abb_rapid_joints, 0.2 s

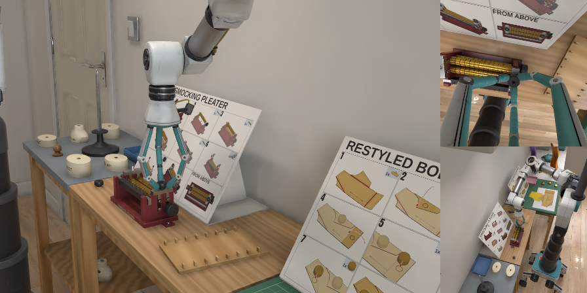R joints 95 23 -123 108 -96 59 8, 376 -26 95, -1 0 -100, -21 -98 0, 19, tips 0 -16 198, 14 7 199, -13 9 199. Torso joints 452. Camera 4 -1041 500, 44 85 -28, 89 -45 3
MoveAbsJ [94.8,23.3,-123.1,108.3,-96.0,59.1,7.6], vmax, fine, tool0;
g_MoveTo 18.8;
Set_thumb [0.0,-15.6,197.7];
Set_index [14.2,7.3,198.7];
Set_middle [-13.2,8.7,198.6];
Set_torso [452.1];

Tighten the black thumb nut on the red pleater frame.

MoveAbsJ [94.8,23.8,-122.2,108.7,-96.0,60.0,40.5], vmax, fine, tool0;
g_MoveTo 17.6;
Set_thumb [0.0,7.7,188.8];
Set_index [-18.7,-9.7,182.8];
Set_middle [15.8,-10.8,183.6];
Set_torso [447.7];
